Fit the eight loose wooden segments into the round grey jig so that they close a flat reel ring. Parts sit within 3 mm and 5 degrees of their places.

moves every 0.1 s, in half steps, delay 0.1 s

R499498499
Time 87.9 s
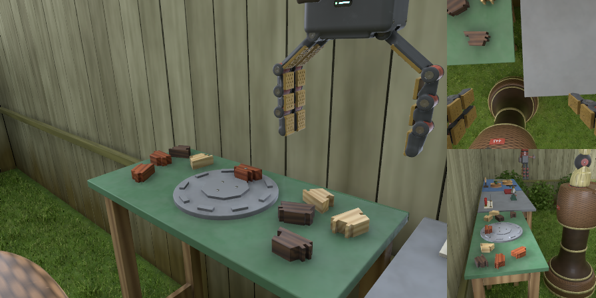C520 R537535346500600500571500430132e468401302

B502503500
B507512500
B515523500
B522535500
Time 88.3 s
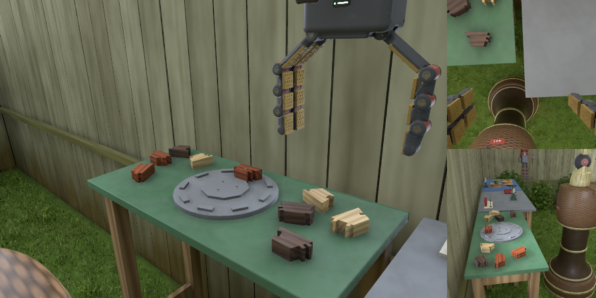C520 R537535348500600500571500430132e468401304

B528544500
B533551500
B536555500
B536556500
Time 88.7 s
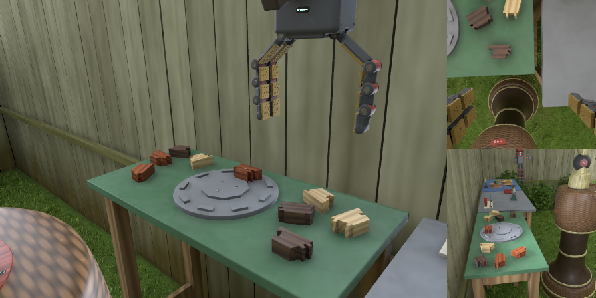C520 R531536371500600500571500430132e463401324

B534554500
B531549500
B527542500
B521532500
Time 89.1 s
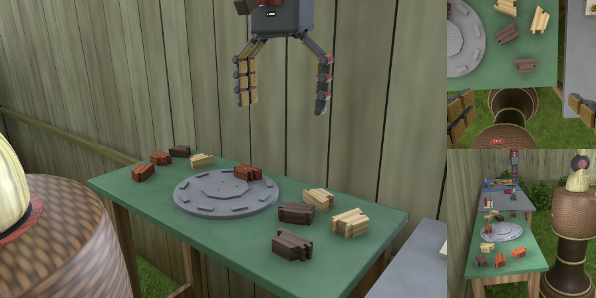C520 R525535395500600500571500430132e457401348

B514521500
B506510500
hold
hold
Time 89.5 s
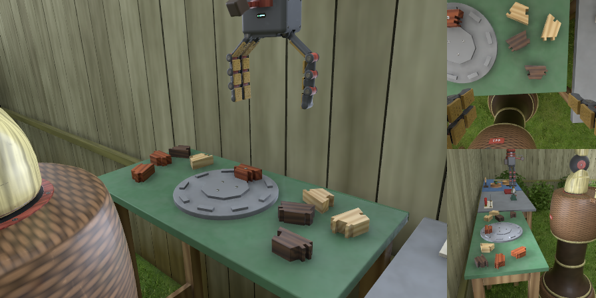C520 R523536404500600500571500430132e454400359

R499496499
hold
hold
hold
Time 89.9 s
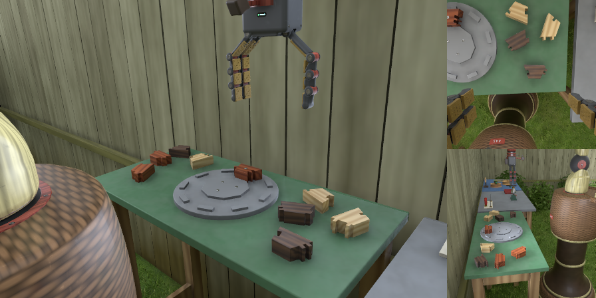C520 R523535403500600500571500430132e454401359

hold
hold
hold
hold
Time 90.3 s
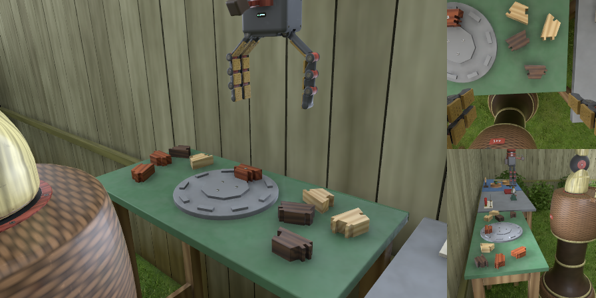C520 R523535403500600500571500430132e454401359

R504506504500502500460
R508516512500506500460
R516536521500522500460
R525554531500538500500
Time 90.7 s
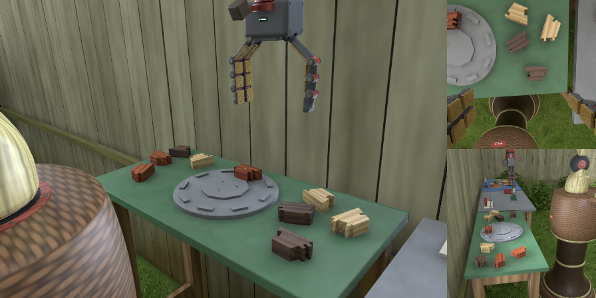C520 R524538405500600500569500428132e456402361

R535574541501558499460
R537588547501570499460
R536596546501578499460
R535598541501580499461
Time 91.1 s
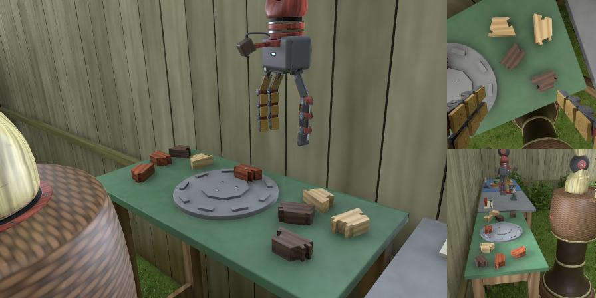C520 R532554414499600499533500405102e468410371

R529602535501580499500
R522604531501576499500
R516594521503562497500
R509578513502542496500
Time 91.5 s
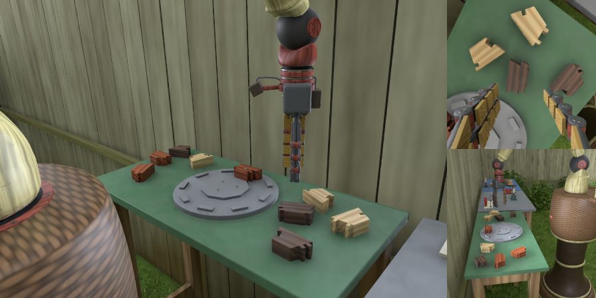C520 R537573421499600499484499401070e482424382

R504554504500522497500
R501532501501508499500
R500512500
hold
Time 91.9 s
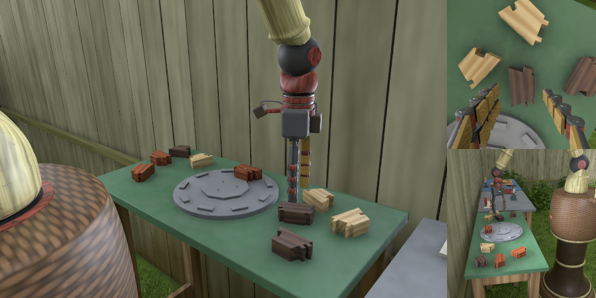C520 R539586423500600499465499406068e488432387

hold
hold
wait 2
R500496497
R499494496
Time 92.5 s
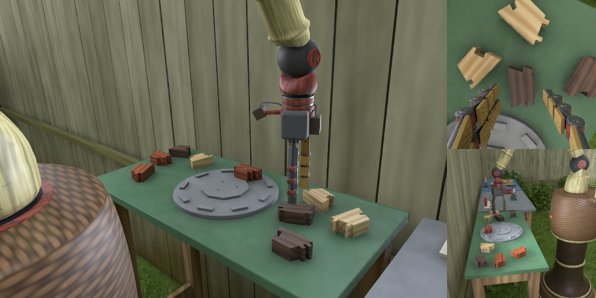C520 R539587423500600500465500406068e488433387

hold
hold
hold
R499514499
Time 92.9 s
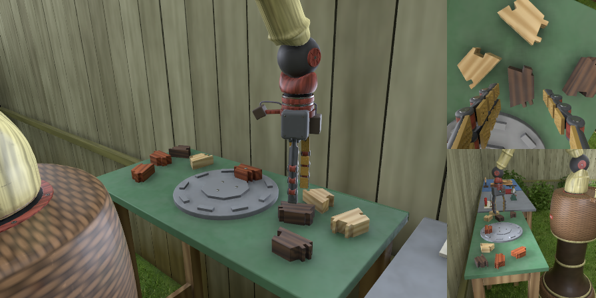C520 R539586422500600500465500406068e488432386

R499530499
R499546499
R500548500500500500474
R497540497
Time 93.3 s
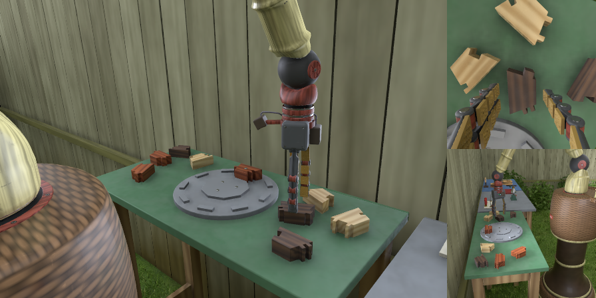C520 R539592423500600500465500406068e491436388

R499520499
R499504499
hold
hold
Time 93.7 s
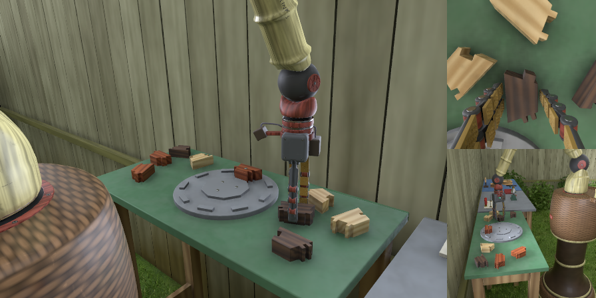C520 R539598423500600500465500406053e493441390

R499498499501502499489
hold
R499498499500500500500
hold
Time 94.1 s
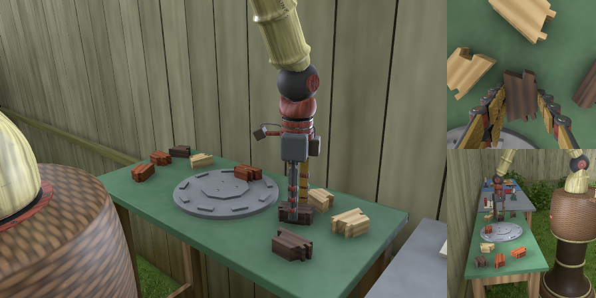C520 R539598422500600500464500407046e493440390

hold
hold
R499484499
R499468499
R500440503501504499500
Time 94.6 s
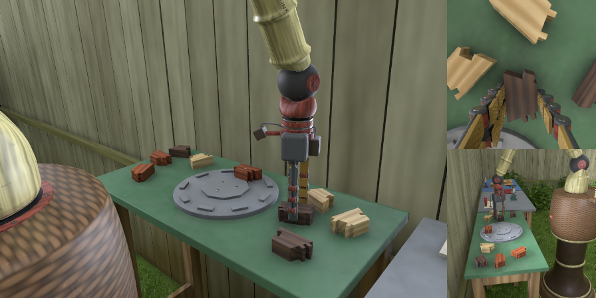C520 R539598422500600500464500407046e493440390

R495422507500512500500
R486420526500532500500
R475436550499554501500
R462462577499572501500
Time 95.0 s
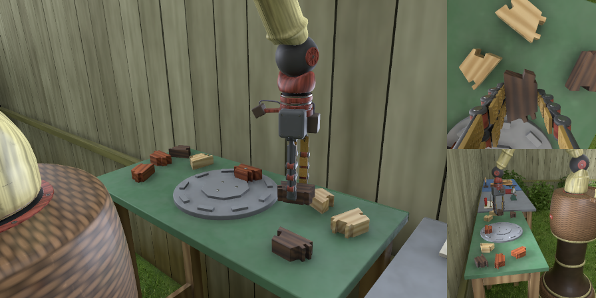C520 R538584425500600501455501411046e486431387

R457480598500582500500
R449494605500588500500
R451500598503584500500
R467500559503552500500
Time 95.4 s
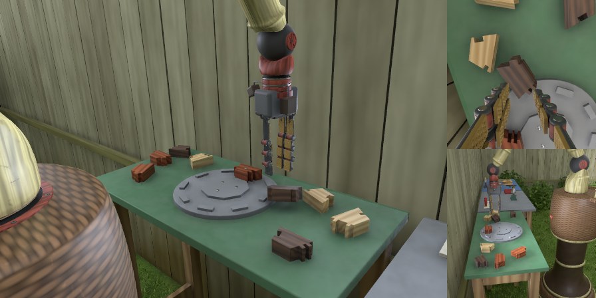C520 R530579443500600499415500448038e480431396

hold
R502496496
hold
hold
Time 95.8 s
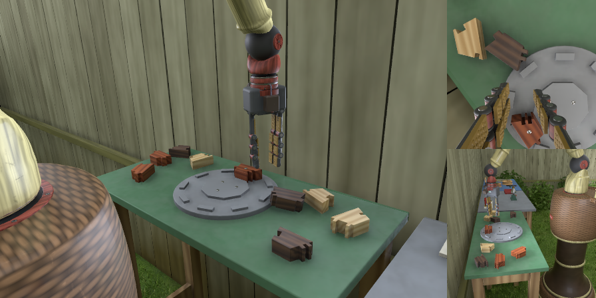C520 R526580451500600500405500469038e478432399

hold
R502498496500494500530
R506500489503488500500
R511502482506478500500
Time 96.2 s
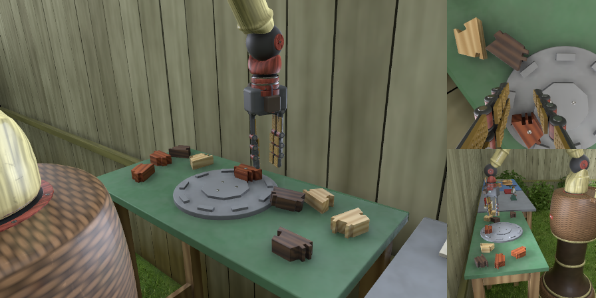C520 R526580451500600500405500468038e478432399

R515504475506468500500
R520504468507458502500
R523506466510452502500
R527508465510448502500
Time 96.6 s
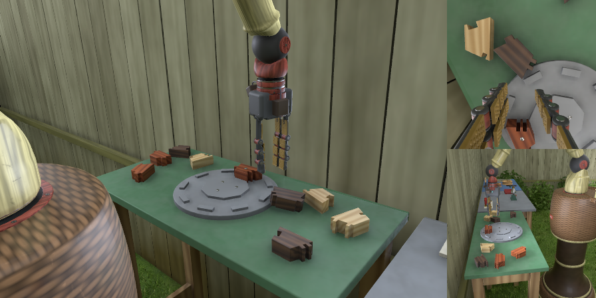C520 R529581447499600504415501448046e480432396

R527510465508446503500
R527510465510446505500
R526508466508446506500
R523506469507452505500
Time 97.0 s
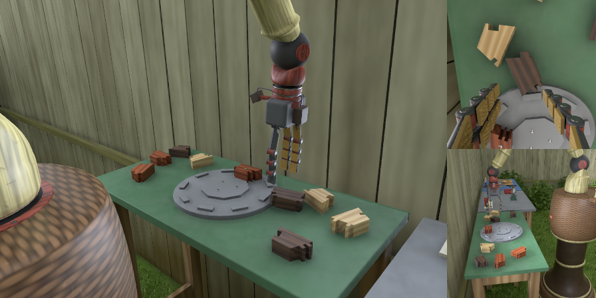C520 R534583441495600509436503423068e486434391

R518506475504462504500
R514504482503474503500
R508502488503482503500
R502498493503490500500
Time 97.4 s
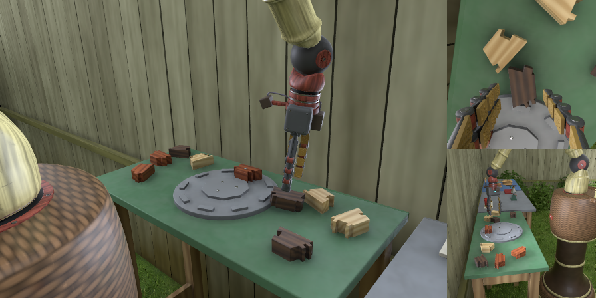C520 R538585436488599511462505408068e491437389

R499498496
hold
hold
R499498501
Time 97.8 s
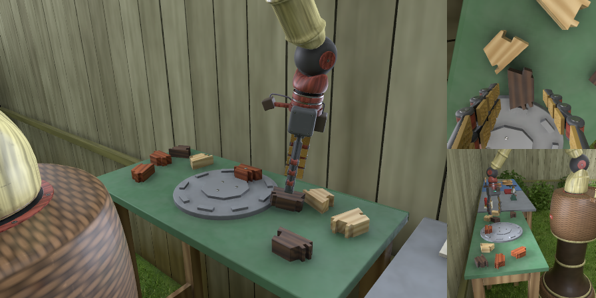C520 R539586435487599511468507405068e492437388

R497500500
R496506501497500500500
R493510501
R494514503
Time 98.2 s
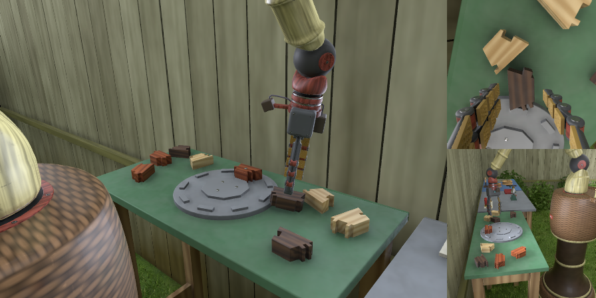C520 R539587435487599511468506405068e492438388

R494518503
R493522501
R493524501
R494522500
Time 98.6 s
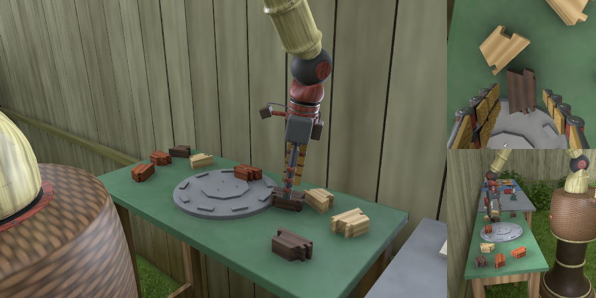C520 R538592436487599510468505405068e493441390

R496518501
R497512500500500500500
R497506500
R499502499
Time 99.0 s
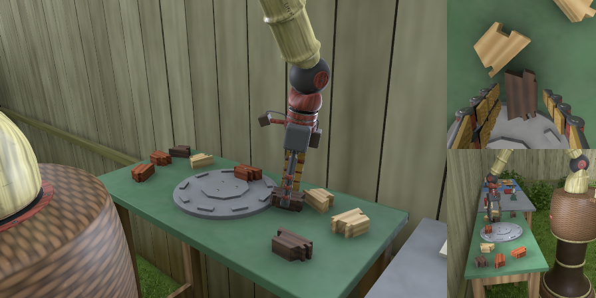C520 R537596436487599510468505405068e494444392

hold
hold
R499496499500500500470
hold
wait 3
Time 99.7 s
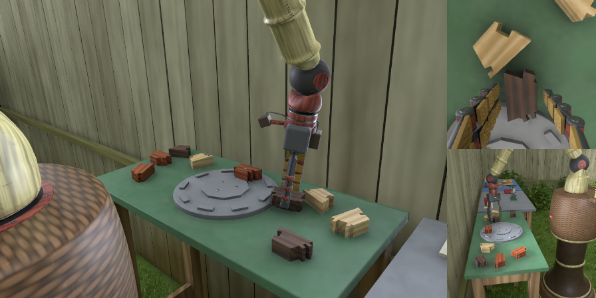C520 R537596436487599509468505405068e494444392

hold
hold
hold
hold
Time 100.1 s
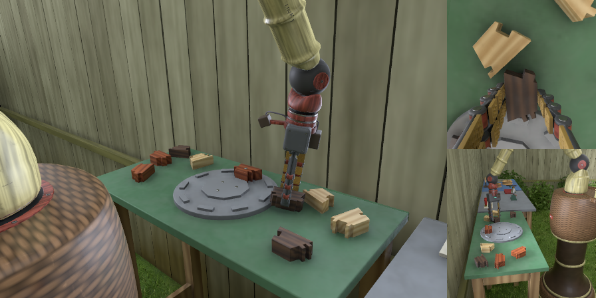C520 R537596436487599509468505405047e494444392

hold
hold
hold
hold
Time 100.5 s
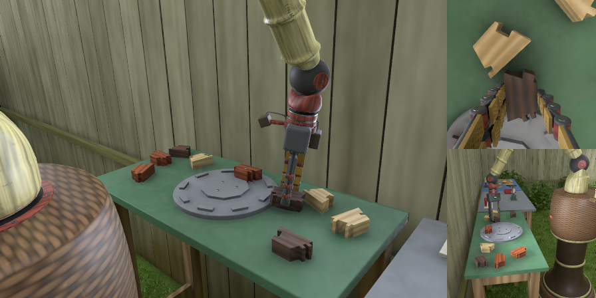C520 R537596436487599509468505405046e494444392

hold
R499484499
R499470499
R499446501500502500500
R494432505500510500500
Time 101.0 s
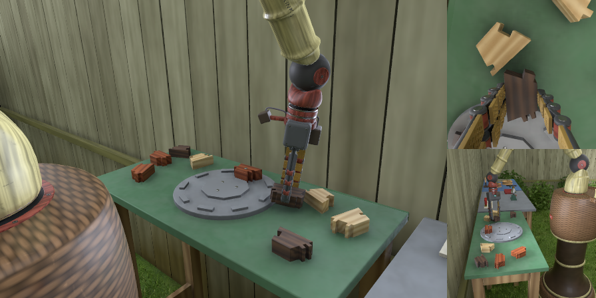C520 R537593436487599510468505405046e494442391

R486430521497534497500
R476442536496560496500
R466462552493578495500
R462476559492584497500
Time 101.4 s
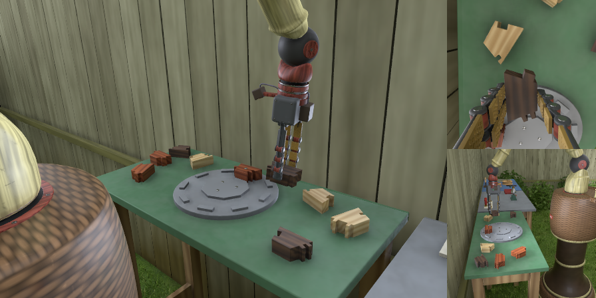C520 R535581440491599511448504415046e486433390

R459490562490584498500
R457498563492584497500
R459508562493578498500
R462512556494566500500
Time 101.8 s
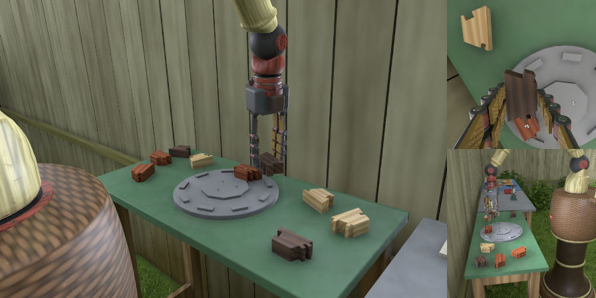C520 R525579455500600506406502465046e479432398

R474518537493542501500
R486520518493518501500
R496512504496504501500
hold
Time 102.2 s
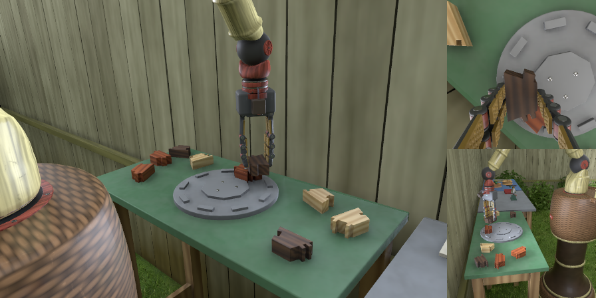C520 R521583462500600501401501489046e476436406

R499494496
hold
hold
hold
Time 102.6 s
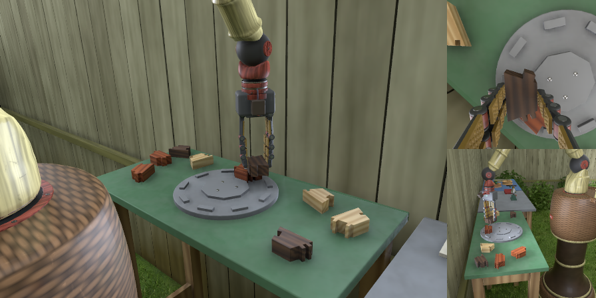C520 R521584462500600500401500489046e476436406

R501506499
R502514496
R500514494499502501500
R500508497
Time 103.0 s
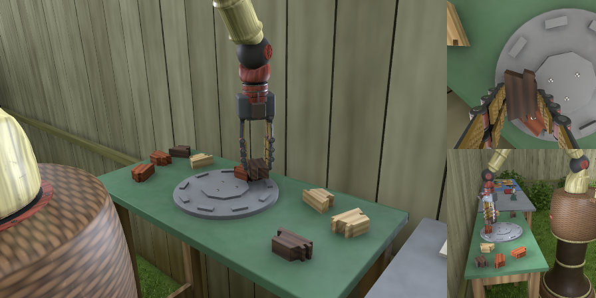C520 R521586462500600500401500489046e477438407

R500506497500500500500
R499510496
R499514499
R499518499
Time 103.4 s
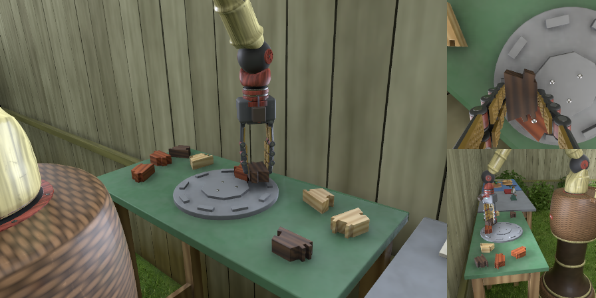C520 R521588462500600500401500490046e477439408

R499520499
R499516499
R499512499
R500508497
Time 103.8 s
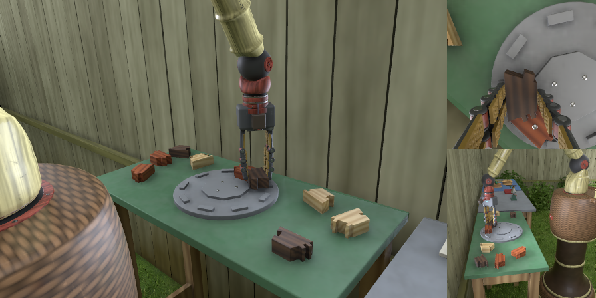C520 R521592462500600500401500490046e478442409

R500508497
R500504497
hold
hold
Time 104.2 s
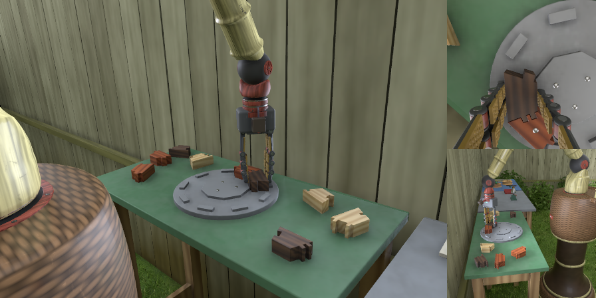C520 R521595462500600500401500490046e479444410

R500500497500500500512
hold
hold
hold
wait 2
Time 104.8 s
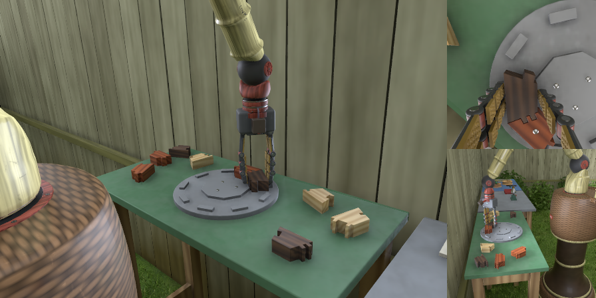C520 R521595462500600499401500490055e479444410

hold
hold
hold
hold
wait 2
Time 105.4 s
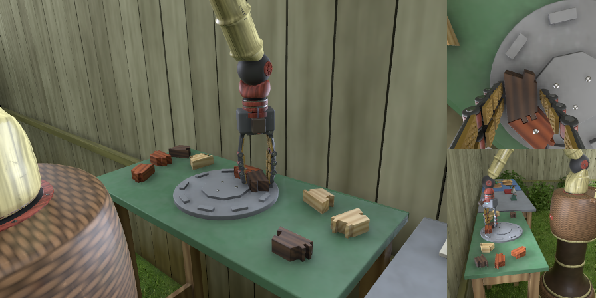C520 R521595462500600500401500490058e479444410

hold
R500484497500500500510
R502472496
R506452495
R512444489501498501500
R532444476501494501500
